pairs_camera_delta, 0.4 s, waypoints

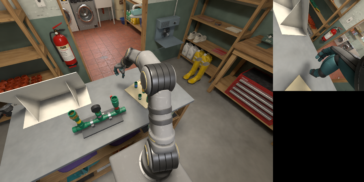R -111 -107 778, 0 65 76, -79 -47 40, 37, tips 13 15 104, 20 65 105, 6 64 105. Base. Camera 1511, 0 -66 -75

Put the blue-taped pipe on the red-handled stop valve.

position x=+106 y=+16 z=+85 rotation rx=-0.1 ry=-1.0 rz=-0.4 grip=+1 thumb thumb_x=+0 thumb_y=+0 thumb_z=+0 index index_x=+0 index_y=+0 index_z=+0 middle middle_x=+0 middle_y=+0 middle_z=+0 | base forward=+0 left=+0 turn_left=+0.0
